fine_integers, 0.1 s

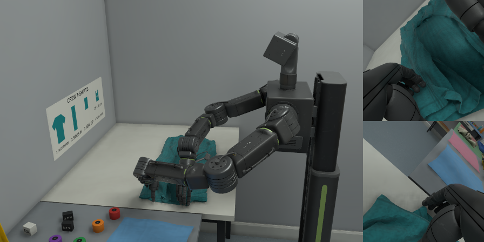R 409 248 22, 0 -7 -100, -4 100 -7, 77, tips 12 -6 105, 18 83 106, 3 85 105, -11 86 103, -23 84 88. L 548 254 23, 1 -8 -100, -17 98 -8, 62, tips 13 -2 104, 18 -76 105, 3 -76 105, -11 -77 103, -23 -75 92. Base. Camera 143 1424 775, 22 -91 -34, -97 -23 -3
40867,24762,2222,-614,31381,-1161,7747,1241,-625,10451,1759,8290,10618,313,8475,10531,-1063,8553,10261,-2289,8368,8803,54833,25409,2250,-2739,31197,-1323,6198,1253,-173,10447,1779,-7643,10538,325,-7618,10499,-1061,-7678,10252,-2265,-7496,9163,0,0,0

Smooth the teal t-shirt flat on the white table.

40799,24772,1234,-614,31377,-1149,7743,1271,-557,10524,1777,8486,10567,362,8422,10530,-1068,8551,10260,-2321,8461,8702,54764,25407,1347,-2739,31180,-1315,6170,1260,-179,10449,1773,-7611,10532,329,-7637,10500,-1055,-7613,10248,-2318,-7778,9060,0,-1,4
